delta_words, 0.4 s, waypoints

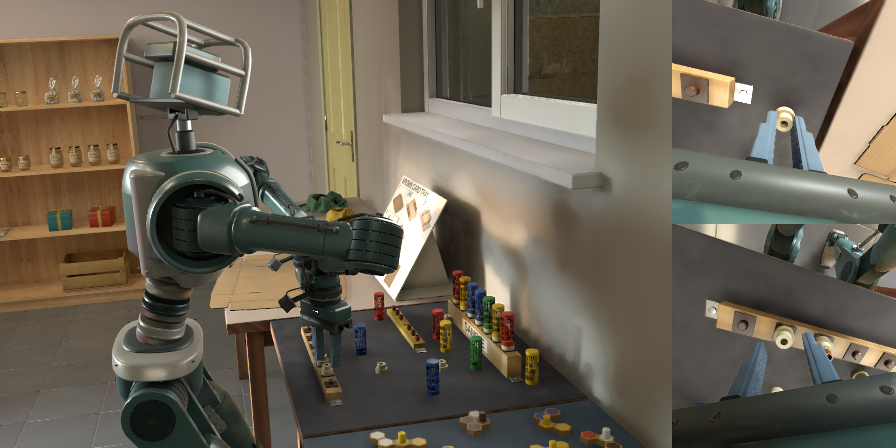R -47 614 1426, -1 100 1, -64 -1 77, 42. L -99 635 1769, -1 100 -1, -18 1 98, 17. Base. Camera 670, -1 23 97, 100 5 0

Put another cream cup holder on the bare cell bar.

R right 130 up 40 away 17 cw 13 L right 3 up 56 near 73 ccw 22 close 5 B500500500
